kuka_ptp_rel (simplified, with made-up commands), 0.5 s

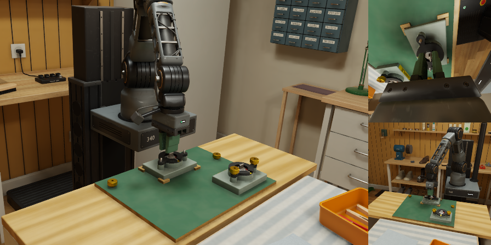R joints 29 19 117 -1 44 -115, 407 -190 84, -1 -1 -100, -100 6 0, 14. Torso joints 478. Base. Camera 1050 -854 482, -63 70 -33, 73 68 6

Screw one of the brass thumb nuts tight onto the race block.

PTP_REL {A1 14.15, A2 9.67, A3 -12.74, A4 0.30, A5 3.04, A6 2.79}
GRIP(36.9)
